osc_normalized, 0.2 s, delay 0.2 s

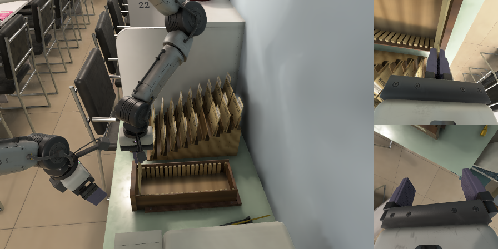R 275 11 197, 2 39 -92, 100 -5 0, 94. L 230 198 141, 0 0 -100, -63 -78 0, 3. Base. Camera 800 -163 780, -56 56 -61, 70 71 1

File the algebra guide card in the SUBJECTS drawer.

[0.000, 0.000, 0.000, 0.000, 0.000, 0.000, -1.00, -0.001, -0.001, -0.090, 0.000, 0.000, 0.000, 0.71, 0.000, 0.000, 0.000]
